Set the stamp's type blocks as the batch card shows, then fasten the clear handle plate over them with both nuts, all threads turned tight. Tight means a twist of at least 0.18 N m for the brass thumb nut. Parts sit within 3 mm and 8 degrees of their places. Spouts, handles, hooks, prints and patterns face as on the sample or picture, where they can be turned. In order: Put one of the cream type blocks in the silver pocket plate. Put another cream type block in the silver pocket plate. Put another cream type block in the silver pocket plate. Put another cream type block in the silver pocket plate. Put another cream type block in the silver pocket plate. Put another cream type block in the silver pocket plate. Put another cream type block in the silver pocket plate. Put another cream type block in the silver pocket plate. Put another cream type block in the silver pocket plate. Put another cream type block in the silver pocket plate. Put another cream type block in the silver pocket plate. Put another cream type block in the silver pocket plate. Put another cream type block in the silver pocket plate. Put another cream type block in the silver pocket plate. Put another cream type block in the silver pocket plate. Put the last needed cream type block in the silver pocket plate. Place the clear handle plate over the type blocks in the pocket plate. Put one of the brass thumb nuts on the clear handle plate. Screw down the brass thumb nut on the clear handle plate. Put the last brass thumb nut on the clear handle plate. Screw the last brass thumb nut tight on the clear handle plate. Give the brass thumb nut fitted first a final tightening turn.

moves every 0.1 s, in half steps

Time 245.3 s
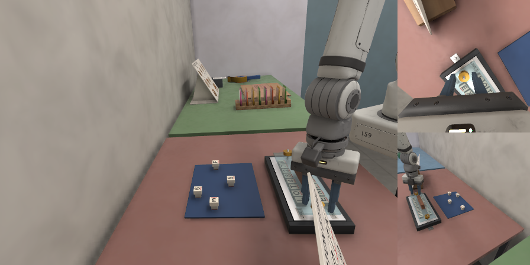C521 R556584352500600500420500560039e589441371

R500496500
R500492500
R500480500
R500466502500498500500
R502456511500482500500
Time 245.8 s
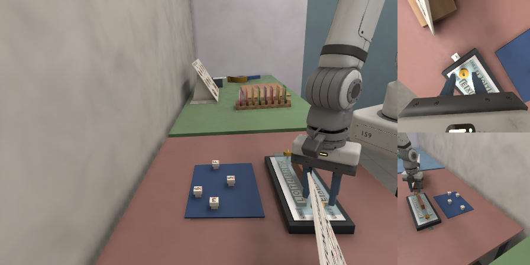C521 R556579352500600500419500558039e592439373

R503454521500464500500
R502466535500444500500
R501480546500428500500
R504492552502418500500
R505498555502412500500
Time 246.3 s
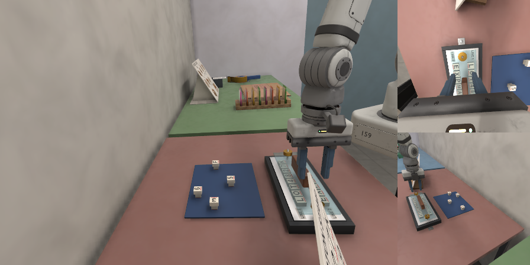C521 R557573362500600500400500509039e597433381

R505500555500410500500
R505500555500410500500
R505500555502410500500
R505500555502412500500
R505500555502412500500
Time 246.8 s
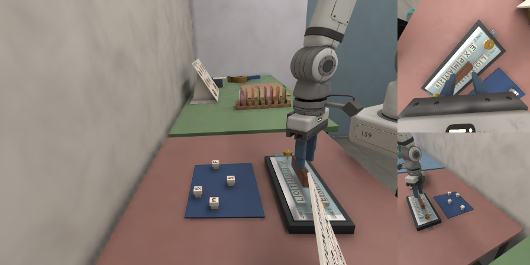C521 R559573378500600499432499427039e597431389

R505498555500410500500
R505498555500410500500
R505500555502412500500
R505500555502412500500
R505500555502410500500
